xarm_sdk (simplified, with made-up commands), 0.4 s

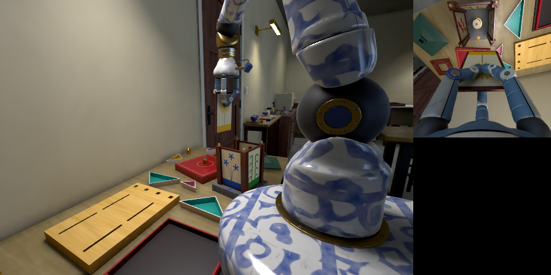R 372 -282 333, 5 -1 -100, 72 69 3, 0, tips 0 -7 146, 6 3 146, -10 6 146. Base. Camera 93 342 364, 49 -84 -23, -87 -49 -3
arm.set_servo_cartesian([371.6, -282.4, 332.8, 178.2, 2.2, 133.5])
arm.set_gripper_position(3)
arm.move_thumb(0.0, -6.7, 145.7)
arm.move_index(5.6, 2.6, 145.9)
arm.move_middle(-10.3, 5.9, 146.4)
base.move(0.0, 0.0, 0.0)

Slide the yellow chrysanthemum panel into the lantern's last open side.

arm.set_servo_cartesian([362.3, -297.0, 314.9, 178.7, 2.5, 134.8])
arm.set_gripper_position(58)
arm.move_thumb(0.0, 8.5, 136.5)
arm.move_index(-14.4, -8.3, 130.9)
arm.move_middle(11.8, -6.6, 130.9)
